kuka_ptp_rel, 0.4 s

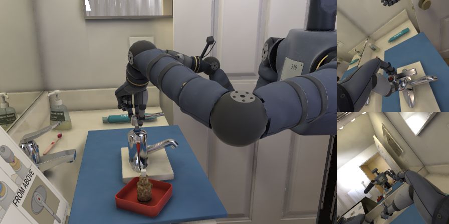R joints 6 14 19 141 43 -53 63, 494 -227 290, 62 78 -5, 75 -58 30, 96, tips 15 -12 123, 21 106 124, 4 106 125, -13 107 122, -28 104 102. L joints 83 31 -72 92 88 -68 -6, 559 27 160, -2 0 -100, -42 91 1, 23, tips 15 -28 124, 24 -65 125, 6 -69 125, -10 -43 56, -22 -42 51. Torso joints 623. Base. Camera 493 870 453, -2 -95 -31, -100 3 -1

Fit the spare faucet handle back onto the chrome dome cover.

L: PTP_REL {A1 -1.09, A2 0.24, A3 -0.33, A4 0.24, A5 -0.74, A6 0.87, A7 -0.26}
L: GRIP(8.4)
L: SET_thumb({thumb_x 0.9, thumb_y 0.0, thumb_z 0.1})
